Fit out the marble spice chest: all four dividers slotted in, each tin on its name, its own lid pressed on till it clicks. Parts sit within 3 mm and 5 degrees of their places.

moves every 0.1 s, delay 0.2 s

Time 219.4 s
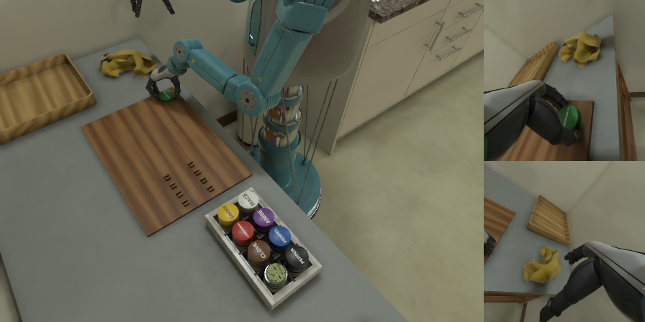C552 R426656535500600500401500488096t515488623i521606624m504606625e497651573 L436703484500600500599500484048t515485625i522422625m504422625e512655428

Lt500497500i499502500m500501500
Lt500488498i500505499m500501499
Lt501480497i500510499m500503499
Li500511499m500505499
Lt501482497i499513498m500508499
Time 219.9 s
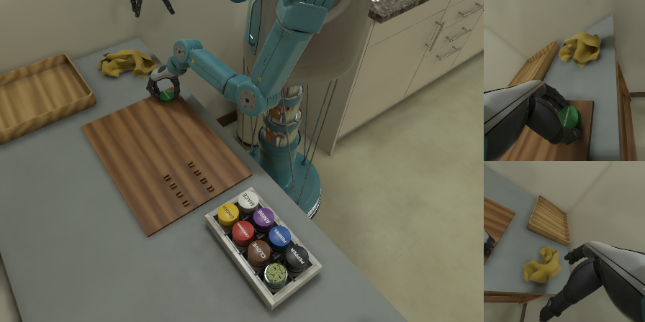C552 R426656535500600500401500488096t515488623i521606624m504606625e497651573 L436703484500600500599500484045t515483624i521423625m504422625e512655428

Li499514498
hold
Lt501482497
L501493498
L503479494
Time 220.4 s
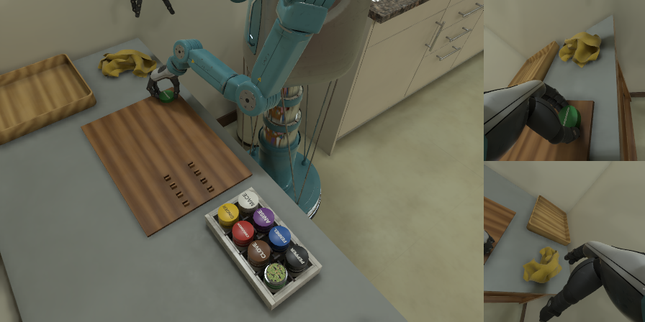C552 R426656535500600500401500488096t515488623i521606624m504606625e497651573 L436703484500600500599500484044t515483624i521424625m503423625e512655428

L508470485
L515470472500500500500
L521474462
L523480456e520497459
L524487454e522494456
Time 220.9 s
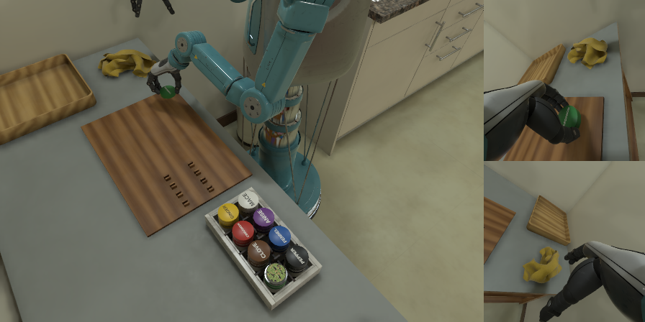C552 R426656535500600500401500488096t515488623i521606624m504606625e497651573 L443688471500600501599501484044t515483624i521424625m503423625e517655418

L525491453
L525494453
L525496453
L525498453
L525499452
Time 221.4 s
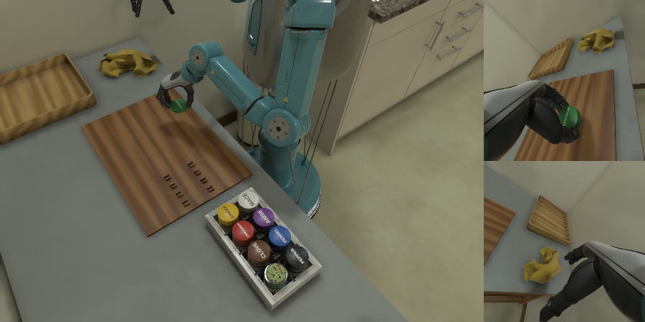C552 R426656535500600500401500488096t515488623i521606624m504606625e497651573 L456684445500600501599500484044t515483624i521424625m503423625e532649394

L525500452
L525500452
L525500452e527447459
L525501452e522440462
L522501458e515442470
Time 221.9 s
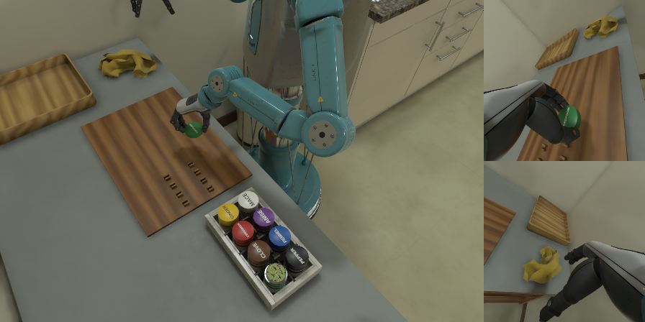C552 R426656535500600500401500488096t515488623i521606624m504606625e497651573 L469684421500600500599500484044t515483624i521424625m503423625e549627370

L517500466e505449478
L514500471e499455483
L514501474e503465490
L515500474e514478499
L516500472e525484503
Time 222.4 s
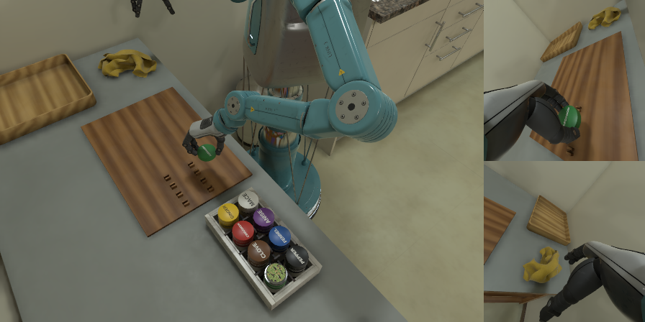C552 R426656535500600500401500488096t515488623i521606624m504606625e497651573 L479684402500600501599500484044t515483624i521424625m503423625e553601359

L517501469e533495510
L518501466e544506519
L520500462e547515527
L522500459e541515528
L523500457e532512525
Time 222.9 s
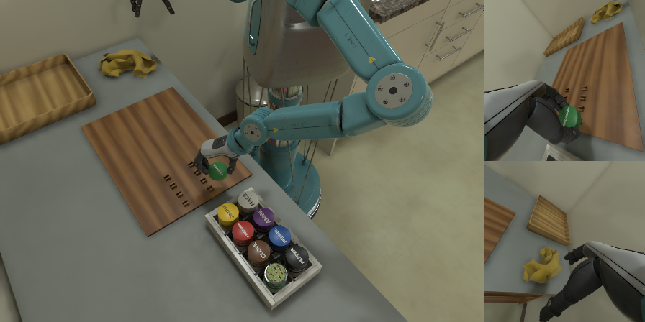C552 R426656535500600500401500488096t515488623i521606624m504606625e497651573 L489684383500600501599500485044t515483624i521424625m503423625e572600366

L524500454e524509521
L525500453e517513519
L525500453e513521520
L525501453499500500500e506529520
L525501453e499531517
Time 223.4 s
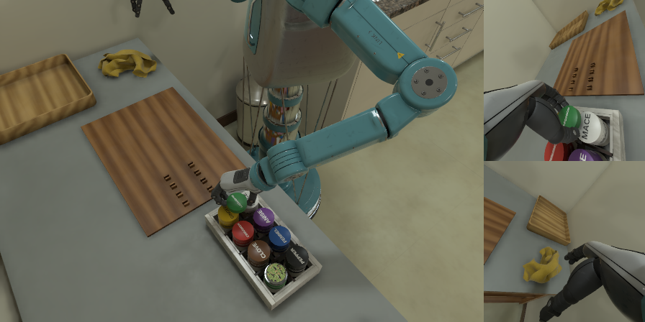C552 R426656535500600500401500488096t515488623i521606624m504606625e497651573 L501684360500600501599500485044t515483624i521424625m503423625e585608378

L525500453e491529510
L525501453e487518499
L525501453
L523500456
L519499463
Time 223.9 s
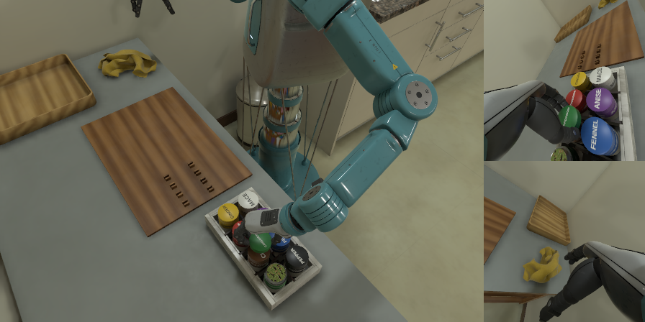C552 R426656535500600500401500488096t515488623i521606624m504606625e497651573 L516684332499600500599501485044t515483624i521424625m503423625e581620381

L513500474
L506500488
hold
hold
L500500500
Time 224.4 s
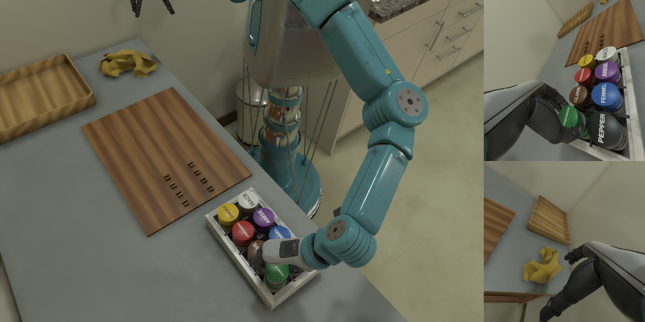C552 R426656535500600500401500488096t515488623i521606624m504606625e497651573 L520684323500600500599500485044t515483624i521424625m503423625e575619376

L500502499t502478496i499514497m501508498
L499505500500500501500i499515497
L499508500t502477495
L500509500
L500509500
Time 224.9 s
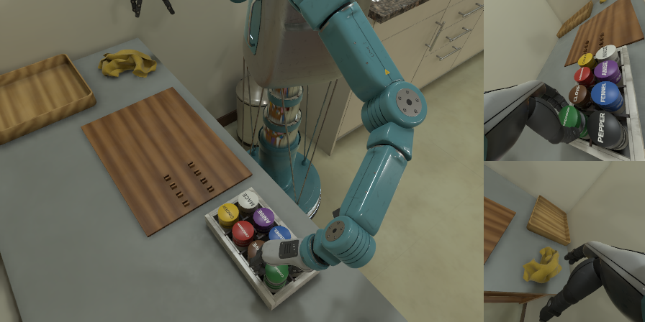C552 R426656535500600500401500488096t515488623i521606624m504606625e497651573 L520686323499600500599501485044t515483624i521424625m504424625e575620377

L500509500
L500509500
L500508500
L501510500
hold
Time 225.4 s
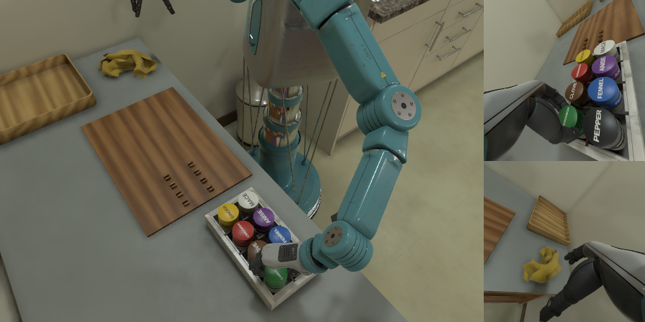C552 R426656536500600500401500488096t515488623i521606624m504606625e497651573 L520689323498600500599501485044t515483624i520425625m504424625e573622377

hold
hold
L501504500t500486498i500508499m500504499
L501501500t500498500i500501500m500501500
L501501500500500500500t500501500i500499500m500499500
Lt500501500i500499500m500499500
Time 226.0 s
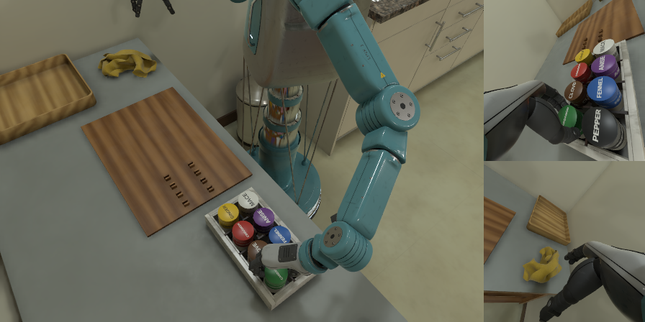C552 R426656536500600500401500488096t515488623i521606624m504606625e497651573 L520689323499600500599501485045t516484624i521424625m504424625e573622377

Lt500502500i500498500m500498500
L500501500t500502500i500498500m500498500
L500498500t500502500i500498500m500498500
L500485500
L498471502i500499500
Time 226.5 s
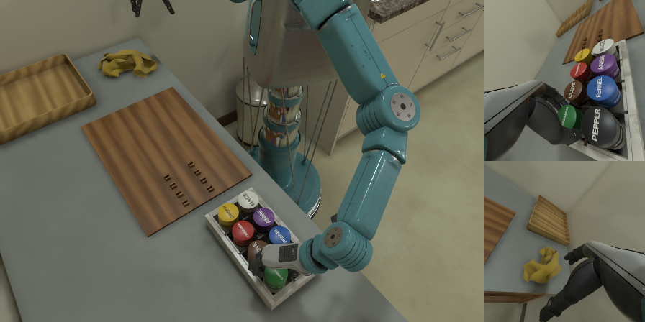C552 R426656535500600500401500488096t515488623i521606624m504606625e497651573 L520689323498600500599501485051t516487625i521421625m504421625e573622377

L491463510t499499500i500499500e516483501
L483462519e515489505
L475468527e511499509
L469475533e506504508
L466482537e500511508
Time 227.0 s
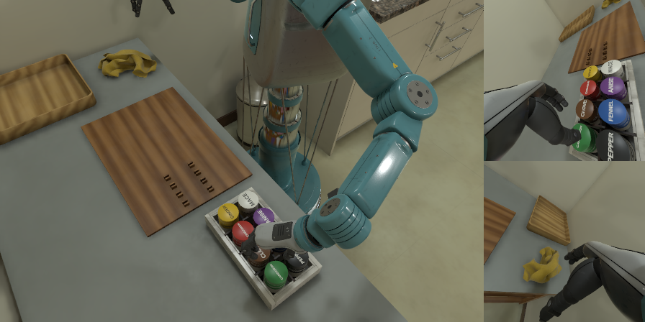C552 R426656535500600500401500488096t515488623i521606624m504606625e497651573 L513672330499600499599501485051t515487625i521420625m504420625e580617379

L464488538e497512506
L464492539
L464494539
L464496539
L463498539
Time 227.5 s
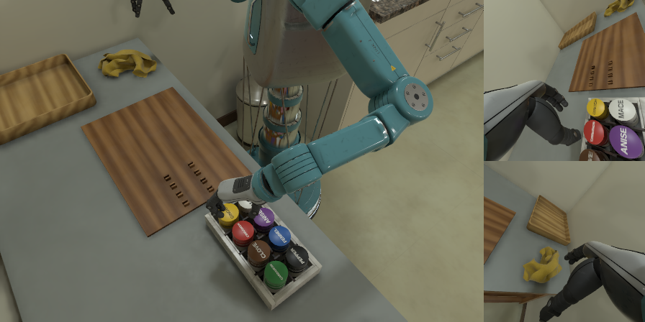C552 R426656535500600500401500488096t515488623i521606624m504606625e497651573 L494665351499600499599501485051t515487625i521420625m504420625e579620381

L463499539
L463499540
L464500540
L464500539
L464500539
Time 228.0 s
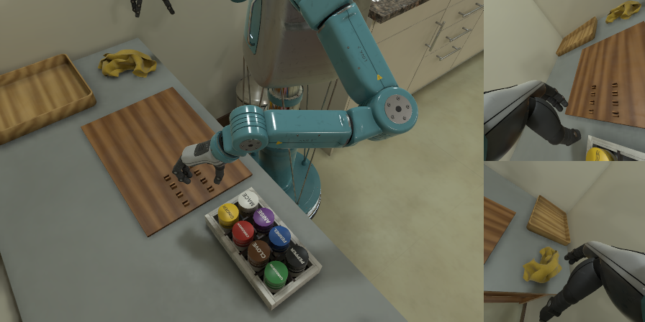C552 R426656535500600500401500488096t515488623i521606624m504606625e497651573 L472665375499600499599501485051t515487625i521420625m504420625e569622375

L463500540
L463501540
L464502540e455518501
L464503539e454525510
L465503538
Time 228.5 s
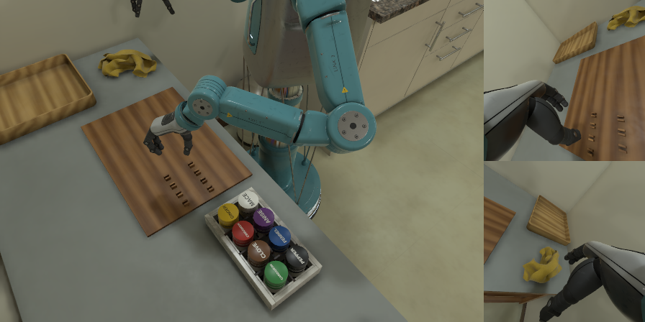C552 R426656535500600500401500488096t515488623i521606624m504606625e497651573 L454665394499600499599501485051t515487625i521420625m504420625e547627370

L470504532
L478506524
L489505513
L497502504
L500500500
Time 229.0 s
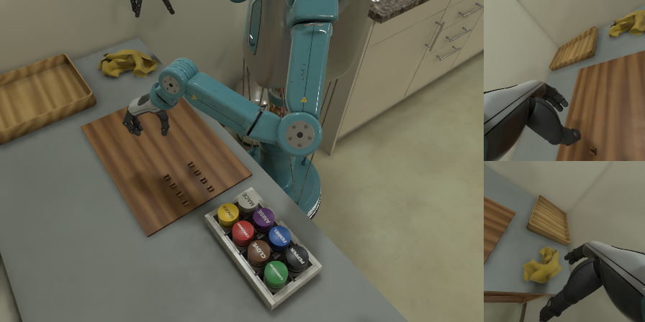C552 R426656535500600500401500488096t515488623i521606624m504606625e497651573 L441668409499600499599501485051t515487625i521420625m504420625e530637378

hold
hold
hold
hold
hold
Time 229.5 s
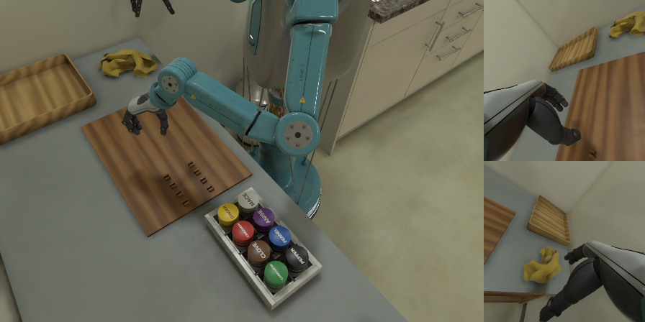C552 R426656535500600500401500488096t515488623i521606624m504606625e497651573 L441668409498600499599501485051t515487625i521420625m504420625e530637378

hold
hold
hold
hold
hold
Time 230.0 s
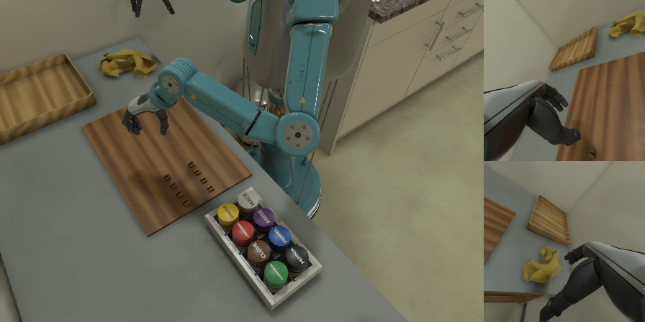C552 R426656535500600500401500488096t515488623i521606624m504606625e497651573 L441668409498600500599501485051t515487625i521420625m504420625e530637378

done
